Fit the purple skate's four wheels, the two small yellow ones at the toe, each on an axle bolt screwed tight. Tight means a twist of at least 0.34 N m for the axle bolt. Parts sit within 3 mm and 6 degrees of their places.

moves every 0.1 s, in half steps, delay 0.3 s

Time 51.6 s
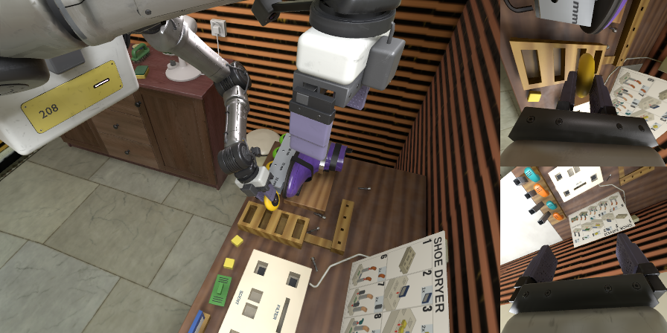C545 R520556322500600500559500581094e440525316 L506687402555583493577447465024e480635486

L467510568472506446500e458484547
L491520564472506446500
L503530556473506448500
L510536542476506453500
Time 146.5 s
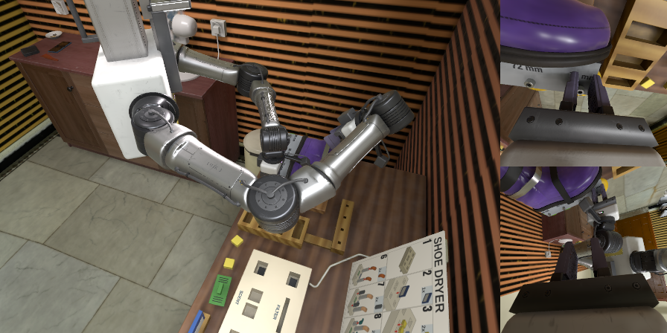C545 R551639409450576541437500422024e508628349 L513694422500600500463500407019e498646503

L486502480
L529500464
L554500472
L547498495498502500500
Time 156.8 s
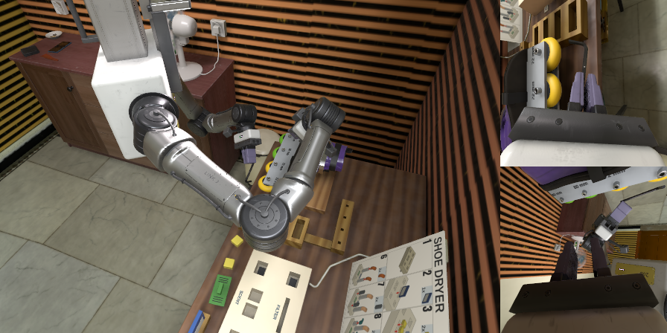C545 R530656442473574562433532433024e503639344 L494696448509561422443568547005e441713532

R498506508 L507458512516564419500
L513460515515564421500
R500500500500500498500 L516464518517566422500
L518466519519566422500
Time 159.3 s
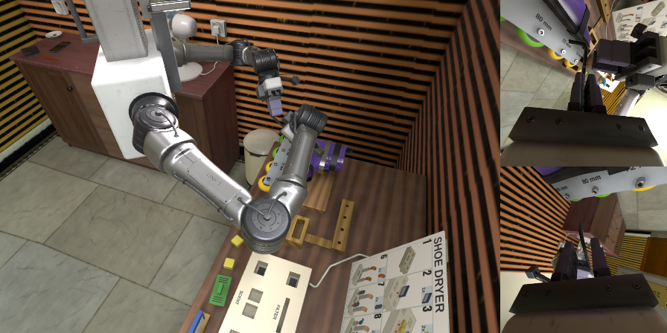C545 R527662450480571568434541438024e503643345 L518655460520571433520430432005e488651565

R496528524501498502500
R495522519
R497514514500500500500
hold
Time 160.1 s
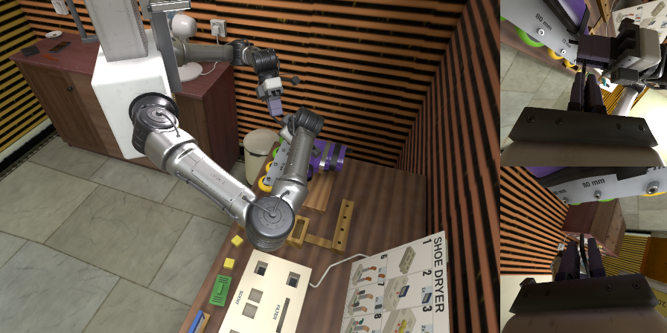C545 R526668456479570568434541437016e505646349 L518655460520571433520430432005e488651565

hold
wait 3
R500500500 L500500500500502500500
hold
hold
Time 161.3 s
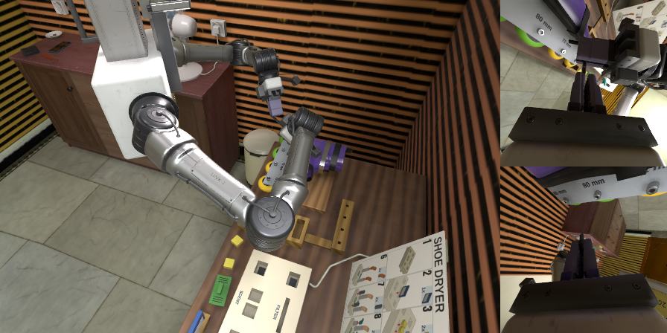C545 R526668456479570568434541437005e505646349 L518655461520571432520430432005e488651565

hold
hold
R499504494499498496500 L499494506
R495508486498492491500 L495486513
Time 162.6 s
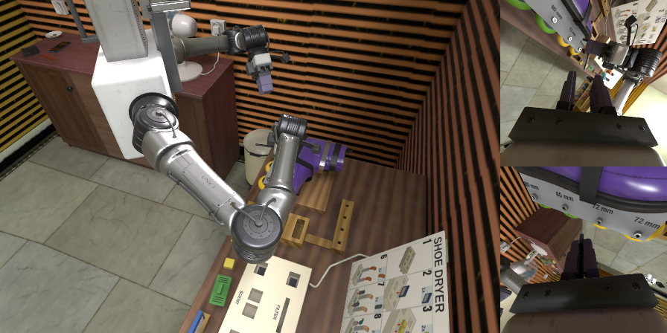C545 R517675438489588547496546412005e497641339 L509640477520571432520429432024e480642580

R482522463467430474500 L484480525
R492518482476450482500 L493490511
R498510491484468490500
R499506498493484496500
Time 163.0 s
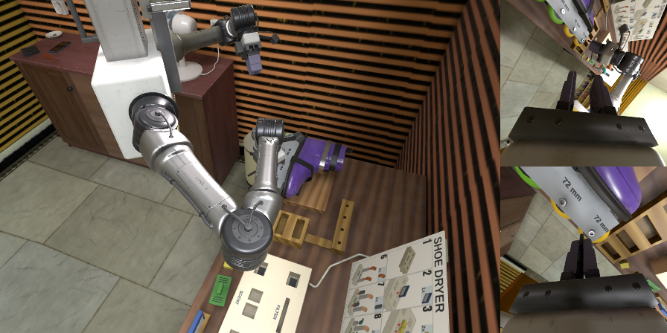C545 R508680424501598520560515421005e493638335 L501630489520571432520429432024e473637589

hold
R500500500
hold
R500500500
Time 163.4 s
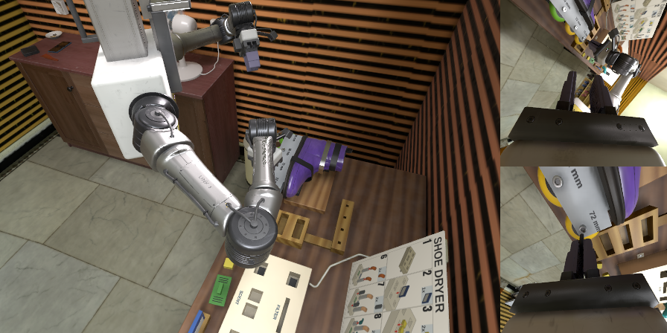C545 R507682422506599508579500439005e495639337 L500629490520571432520430432024e472636590

R500510500
R500522498500502500500
R500526500
R500524500
R500518500
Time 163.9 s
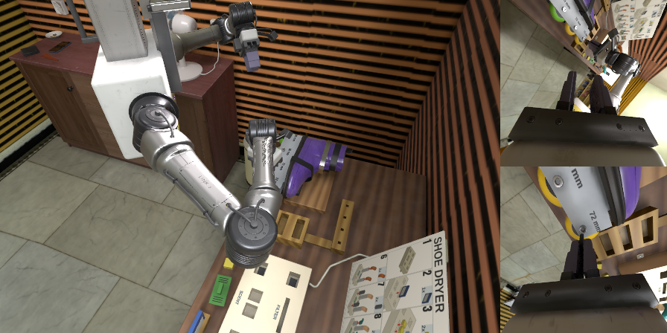C545 R507683422506599509579500439005e495640337 L500629490520571432520430432024e472636590

R500514500
R499510498
R499508498500502500500
R496508499498512501500
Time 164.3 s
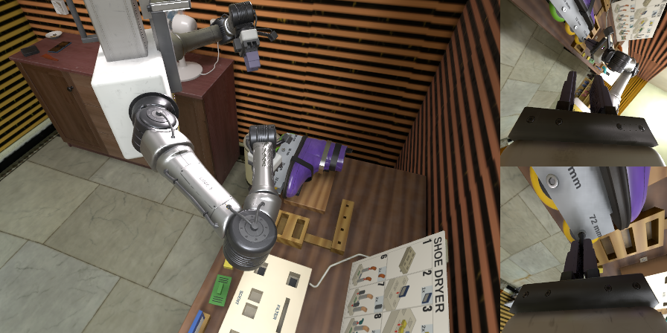C545 R507688422506599508579500439005e494642337 L500629490520571432520430432024e472636590

R496508499498522501500e505500503
R496506501498526501500
R498502501500526500500
R498502501500528500500 L500500500
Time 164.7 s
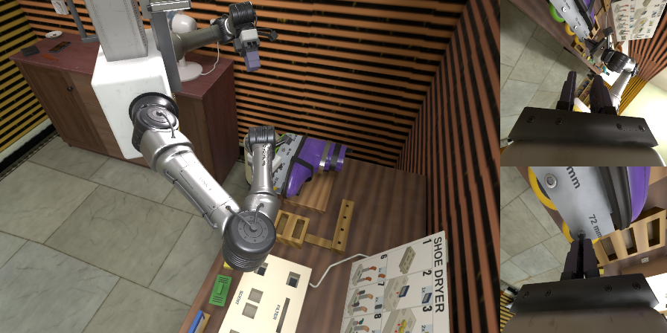C545 R507688421507599509577500436005e494642336 L500629490520571432520430432024e472636590

R498502501502528500500
R498502501502524500500
R498502500500518500500
R498502500500514500500
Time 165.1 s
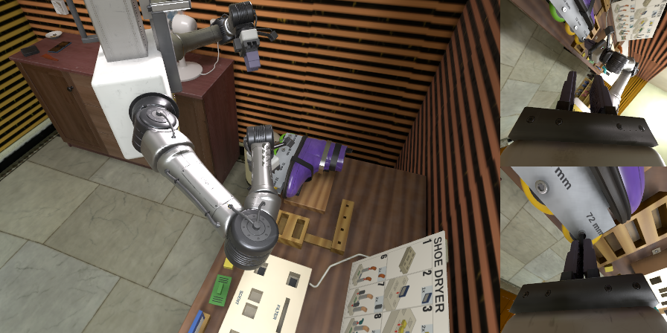C545 R507689422508599506565499424005e495643337 L500629490520571432520430432024e472636590

R498502500502512500500
R498502500502512500500
R498500500500500500500
hold
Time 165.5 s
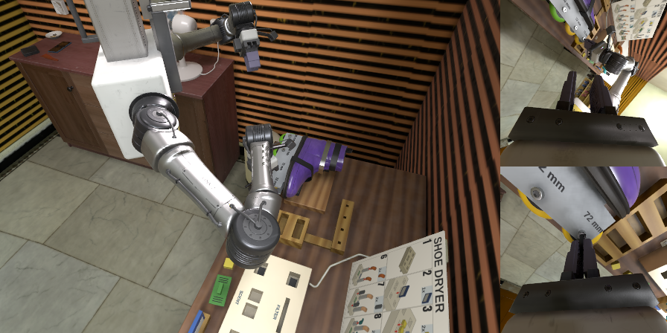C545 R506689422509599505556499417005e496643338 L500629490520571432520430432024e472636590

hold
hold
hold
R500500498502500500500
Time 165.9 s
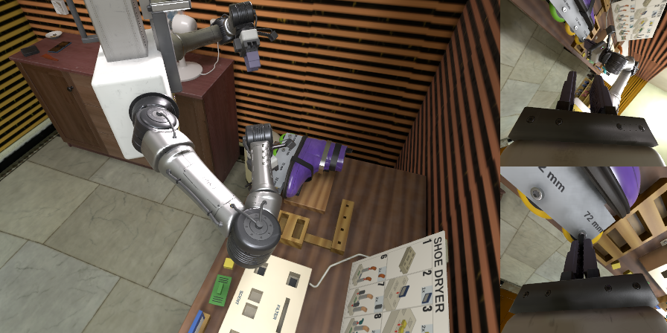C545 R506689422509599505556499417005e496644339 L500629490520571432520430432024e472636590

R500496498502498500500
R500490498502496500500
R501480502502494500500
R507466514502490500500
R516466529500486500500
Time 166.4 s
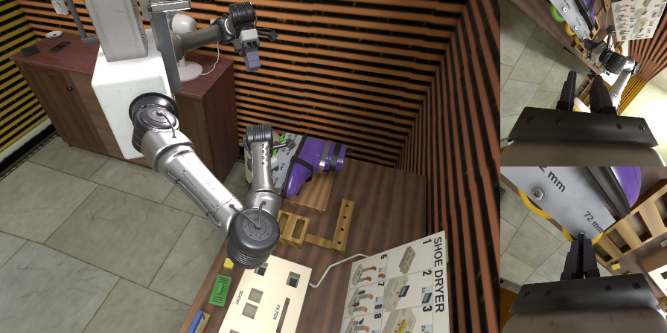C545 R506689422508599505557500418005e496643338 L500629490520571432520430432024e472636590

R526470547500482500500
R529478560500476500500
R527490558500474500500
R523502549500476500500
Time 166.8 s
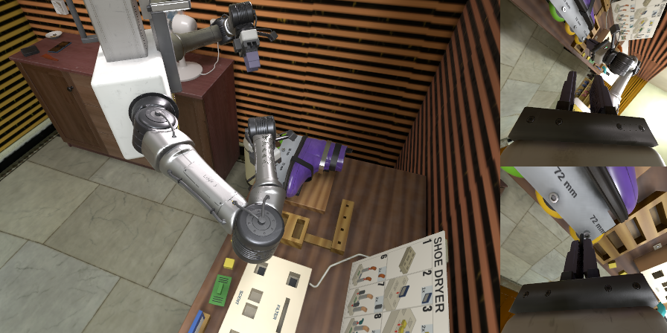C545 R508683426508599507564500423005e499642340 L500629490520571432520430432024e472636590

R515508532500482500500
R506508516500488500500
R501506504500494500500
hold
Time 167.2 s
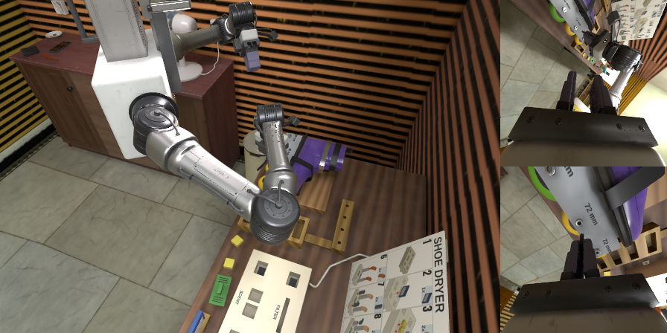C545 R514681437506600508576500435005e508643351 L500629490520571432520430432024e472636590

R500500500
hold
R502502500
R501510502
R501522502
R500526502
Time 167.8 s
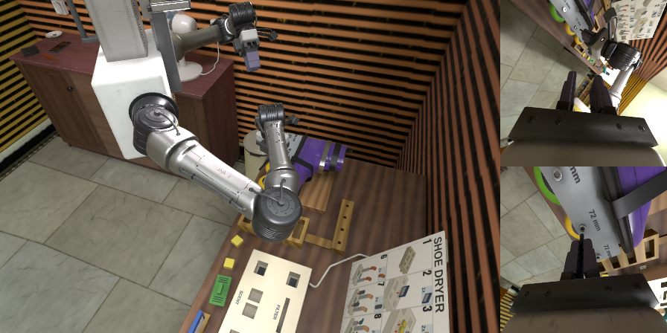C545 R514682439506600508579500438005e509644354 L500629490520571432520430432024e472636590

R500524500
R500518500500500498500
R500514500
R499510498
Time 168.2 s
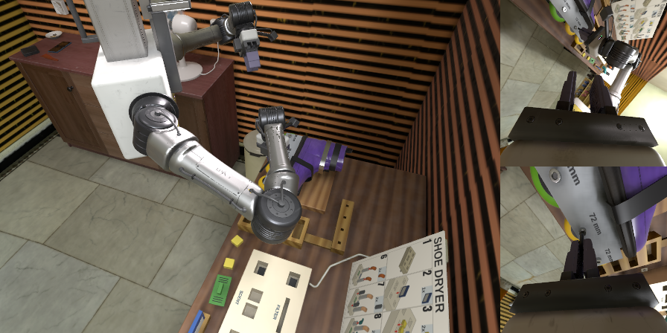C545 R514686439506600508579500438005e509646354 L500629490520571432520430432024e472636590

R499508498500502500500
R497508497500512502500
R496508499500522502500e501500502
R496508501498526501500
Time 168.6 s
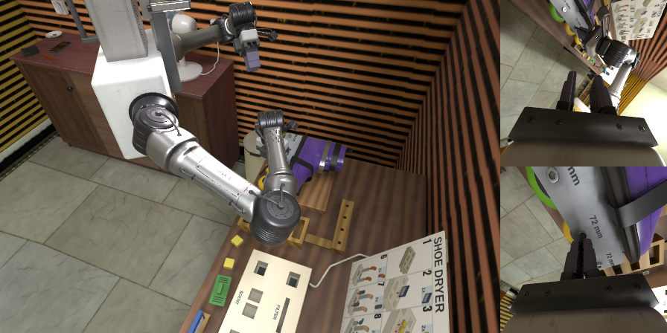C545 R514688439507599509579500438005e508647353 L500629490520571432520430432024e472636590

R496508501498526501500
R495508503498528501500
R495506503500528502500
R495506503500528502500
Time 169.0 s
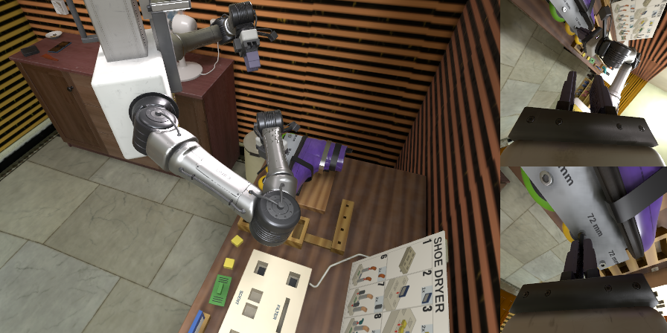C545 R514688439508599508570500429005e509647354 L500629490520571432520430432024e472636590

R497506503500526502500
R497506503500526502500
R497506503500528502500
R497506503500528502500
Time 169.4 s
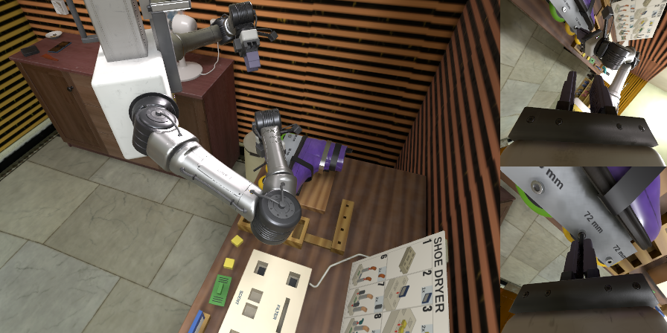C545 R513688440510599507555500417005e509649355 L500629490520571432520430432024e472636590

R497506503500526502500
R497506503500526502500
R497506503500528502500
R497506503500528502500
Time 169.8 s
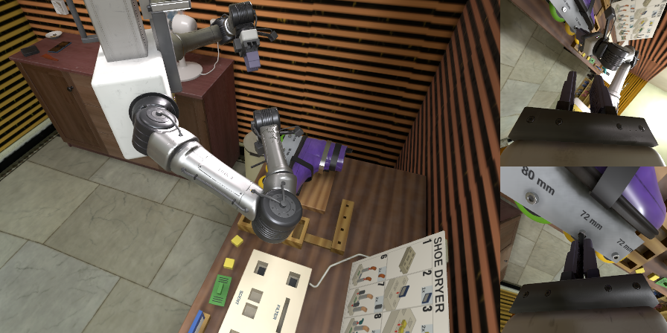C545 R513688440510599505538500408005e510650357 L500629490520571432520430432024e472636590

R497506503500526502500
R499506504500526502500
R499506504500528502500
R499506504500528502500
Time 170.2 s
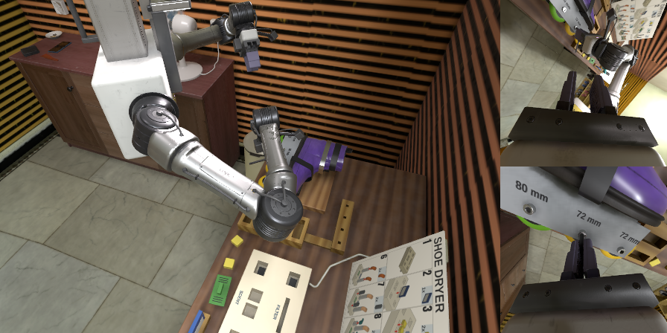C545 R513688441511599503520501402005e511651359 L500629490520571432520430432024e472636590

R499506504500526502500e505500512
R499506504500526500500
R499506504500526500500
R499506504500528502500
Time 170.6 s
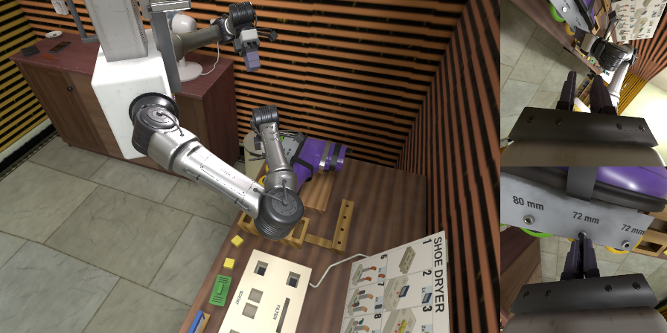C545 R513688442511599501501500400005e511653361 L500629490520571432520430432024e472636590

R501506504500528502500
R501504504500528500500
R501504504502528500500
R501504504502528500500e505494505
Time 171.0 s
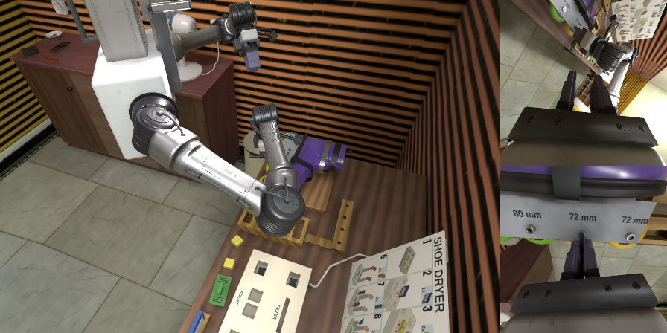C545 R513689443511599498482500402005e512653362 L500629490520571432520430432024e472636590

R501504504500528500500e509482504
R501504504500528500500
R501504504502530500500
R501504504502530499500
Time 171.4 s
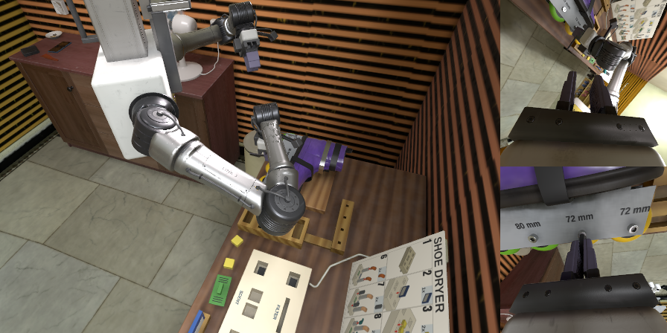C545 R513689443510599496464500407005e513654364 L500629490520571432520430432024e472636590

R501504504500530498500
R498500501500498500500
R498500500
hold
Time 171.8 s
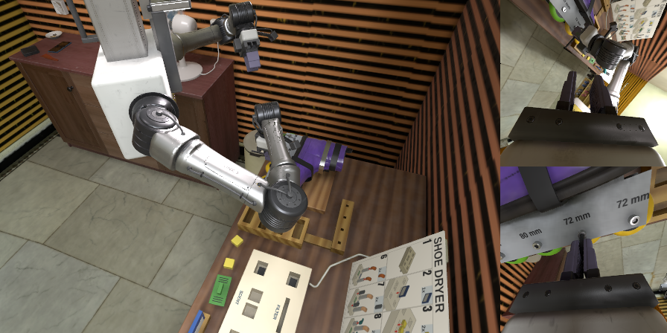C545 R513689444508600495450500414006e514652365 L500629490520571432520430432024e472636590

hold
hold
R500498502500502498500
R500496502500500498500
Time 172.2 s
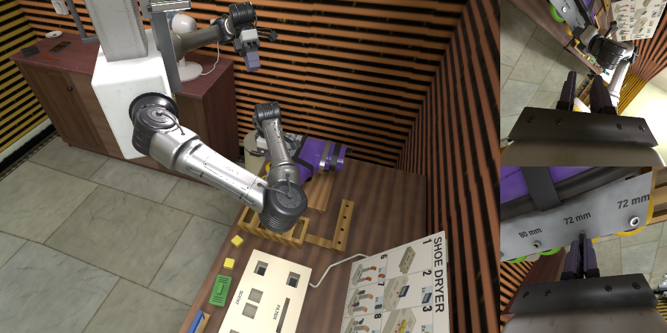C545 R513689444508600495452500412005e514652365 L500629490520571432520430432024e472636590

R500484502500492498500
R502472507500484498500
R512458517500466500500
R520462528500444502500
R528470536501424502500
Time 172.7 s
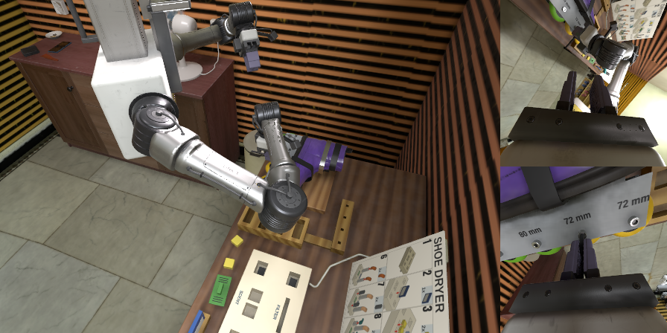C545 R513689444508600495455499411005e514652365 L500629490520571432520430432024e472636590

R531482541501408502500
R529494540502400500500
R523502534502398500500e509488513
R515508522502408499500e504490507
